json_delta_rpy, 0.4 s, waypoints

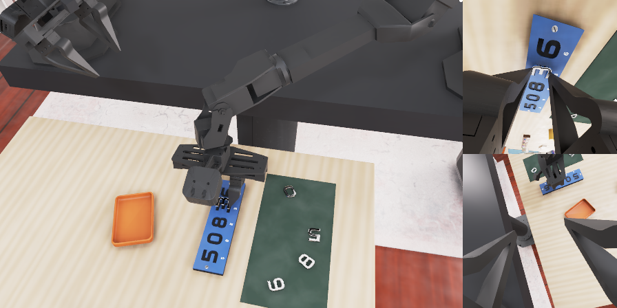R 310 -221 234, 6 58 -81, 99 -10 1, 66. L 409 -14 26, 20 1 -98, 1 100 1, 24. Camera 765 116 607, -61 -18 -77, -22 97 -5

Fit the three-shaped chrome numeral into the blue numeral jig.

{"right": {"position": {"x": 0.1, "y": 0.2, "z": 0.3}}, "left": {"position": {"x": 1.0, "y": 0.4, "z": -2.0}, "grip": 0.31}}
